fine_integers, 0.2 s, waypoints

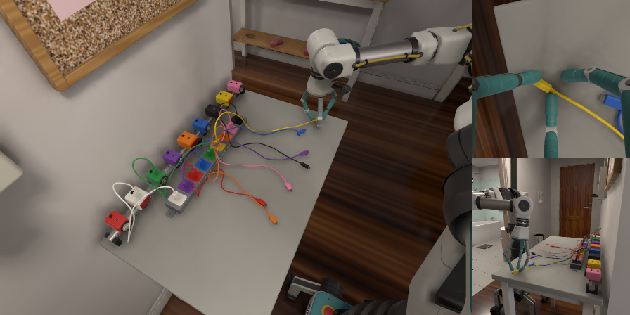R 365 -534 18, -12 -14 -98, 63 76 -18, 26, tips 0 -20 199, 17 10 199, -17 10 199. Base. Camera 277 201 681, 32 -53 -79, -88 -47 -4
36549,-53351,1846,-10397,-28866,2676,2642,0,-1962,19939,1692,986,19937,-1706,973,19942,0,0,0

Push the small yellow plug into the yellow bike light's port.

36803,-53613,1710,-10382,-28870,2668,2606,0,-1889,19932,1647,949,19931,-1669,970,19937,0,17,2
